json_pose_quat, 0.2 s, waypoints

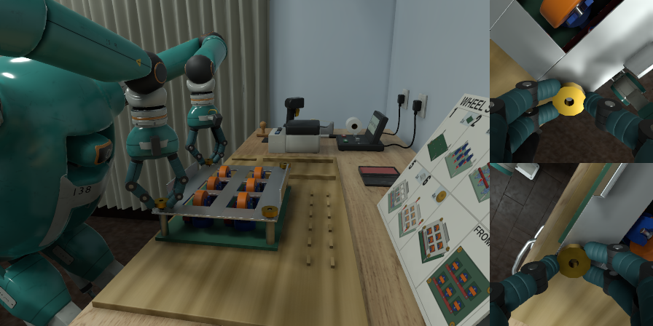R 392 -139 847, -2 3 -100, 82 57 0, 19, tips 0 -18 145, 12 19 146, -12 17 146. L 392 142 848, 1 2 -100, -72 -70 -2, 18, tips 0 18 145, 12 -17 146, -12 -17 146. Base. Camera 680 -649 1083, -22 93 -29, 98 22 -4
{"right": {"position": [0.392, -0.139, 0.847], "rotation": [0.016, -0.462, -0.887, -0.010], "gripper": 0.019, "thumb": [0.000, -0.018, 0.145], "index": [0.012, 0.019, 0.146], "middle": [-0.012, 0.017, 0.146]}, "left": {"position": [0.392, 0.142, 0.848], "rotation": [0.009, -0.922, 0.388, 0.000], "gripper": 0.018, "thumb": [0.000, 0.018, 0.145], "index": [0.012, -0.017, 0.146], "middle": [-0.012, -0.017, 0.146]}, "base": [0.000, 0.000, 0.000]}

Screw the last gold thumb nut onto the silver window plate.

{"right": {"position": [0.391, -0.139, 0.846], "rotation": [0.013, -0.676, -0.737, -0.011], "gripper": 0.004, "thumb": [0.000, 0.005, 0.134], "index": [0.012, 0.000, 0.138], "middle": [-0.012, 0.001, 0.140]}, "left": {"position": [0.391, 0.143, 0.847], "rotation": [0.010, -0.793, 0.610, -0.001], "gripper": 0.003, "thumb": [0.000, -0.001, 0.136], "index": [0.012, -0.003, 0.141], "middle": [-0.012, -0.001, 0.139]}}
